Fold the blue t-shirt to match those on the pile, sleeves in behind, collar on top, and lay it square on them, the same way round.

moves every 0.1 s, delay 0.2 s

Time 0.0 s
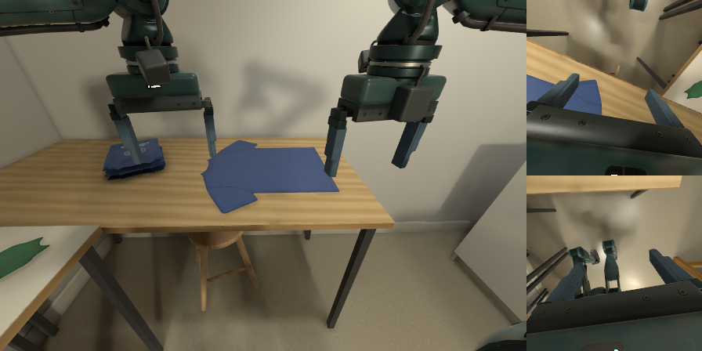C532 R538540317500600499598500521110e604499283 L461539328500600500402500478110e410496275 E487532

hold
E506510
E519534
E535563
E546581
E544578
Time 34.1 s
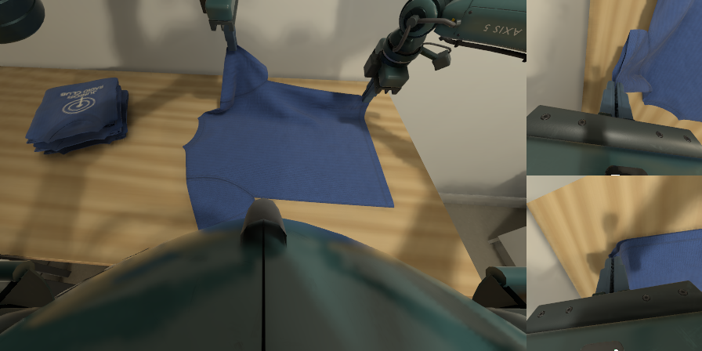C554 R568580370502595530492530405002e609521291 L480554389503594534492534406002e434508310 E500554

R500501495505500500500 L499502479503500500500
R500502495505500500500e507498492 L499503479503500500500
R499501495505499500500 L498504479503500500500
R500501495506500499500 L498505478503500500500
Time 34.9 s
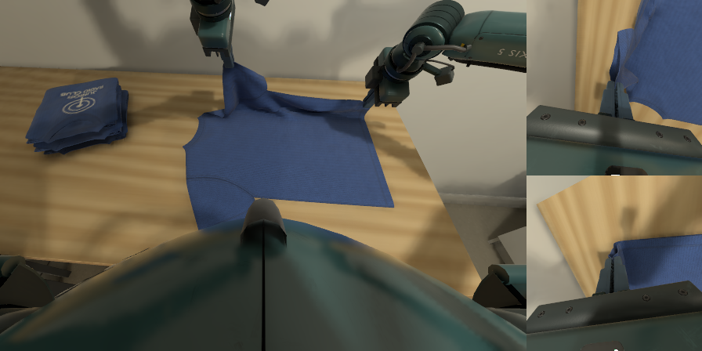C554 R568581366504590543493543410002e614521286 L479557371504590544493544410002e417502304 E500554

R500503494505500499500 L498511477505500500500
R499503494506500499500 L498513476505500499500
R499503494505500500500 L498514477505500499500
R500504494505500500500 L498516478505500500500
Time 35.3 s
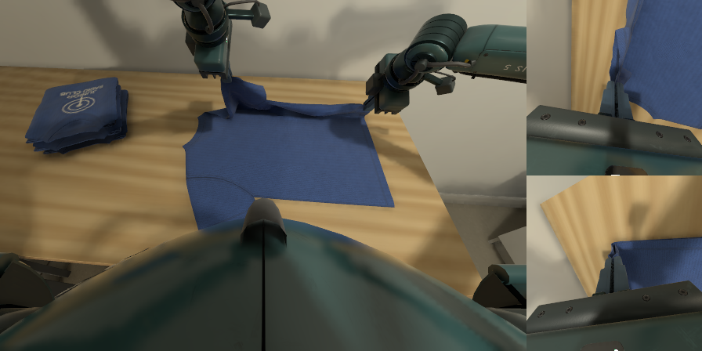C554 R567582363505586551493551414002e617522282 L478561361504586551493551414002e410500300 E500554

R500504494505500500500 L498516479505500500500
R500504494505500500500 L498517480504500500500
R500505494505500500500 L498519480504500500500
R500506495505500499500 L499521481504500500500
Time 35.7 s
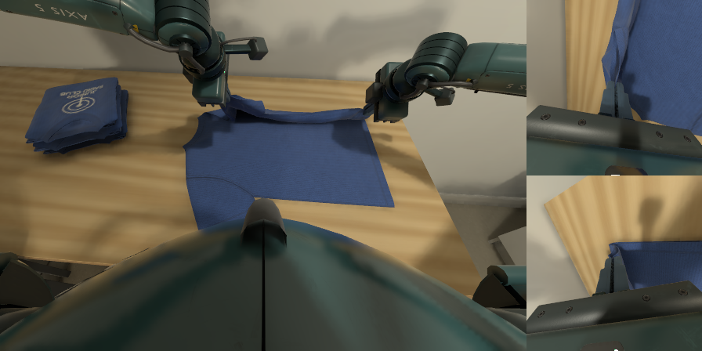C554 R567584361504583556493556418002e619523280 L477567353505582557493557418002e407500298 E500554

R500507495505500499500 L499523482505500499500e500504503
R501507495504500499500 L498523484505500499500e502507505
R501506495504500500500 L499521485504500500500
R500505496503500500500 L499520488503500500500
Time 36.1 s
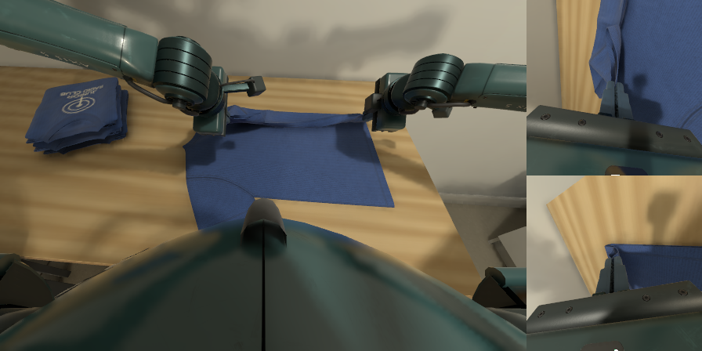C554 R567586358505578562494562422002e621526278 L477576345506578562494562422002e406502299 E500554

R499505497502500500500 L499519490
R500505498502500500500 L499518492501500500500
R500505498 L500516494501500500500
R500503499501500500500 L500510497501500500500
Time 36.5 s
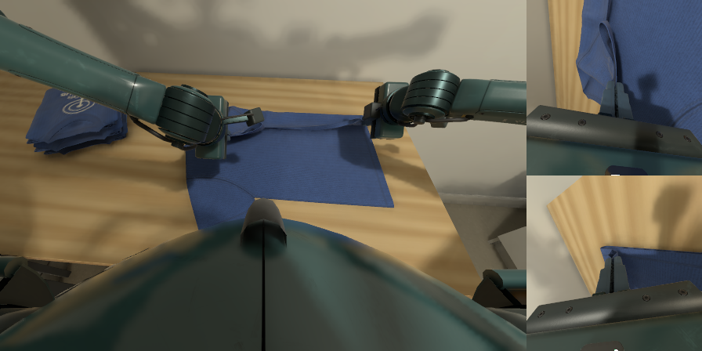C554 R568589357505576565494565425002e622528276 L476585340506576565494565424002e407508302 E500554

hold
hold
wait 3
R500499500
hold
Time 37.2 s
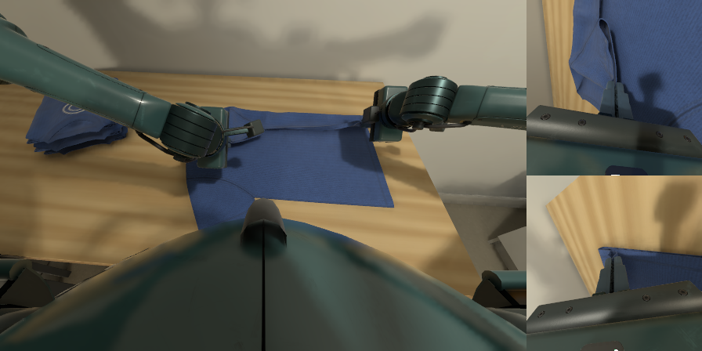C554 R567590357505575566494566425002e622528276 L476588339506575566494566425002e408510303 E500554

hold
hold
L503489504499500500500
L506478508497500500500
L507473510496500500500e503480492
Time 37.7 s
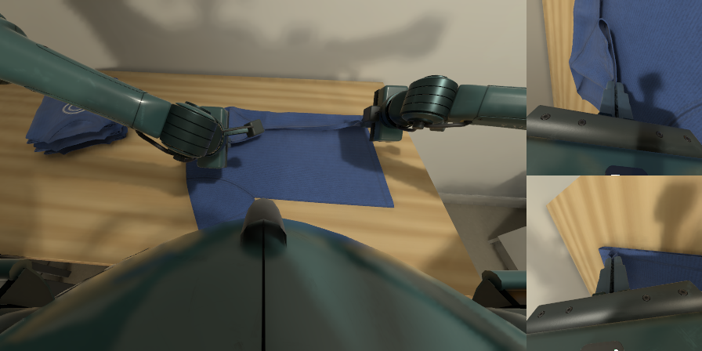C554 R567589357505575566494566425002e622528276 L476588339506576565494566425002e408510303 E500554

L506474512496500501500
L506475513496500501500
L507476515496500500500
L507478515496500500500
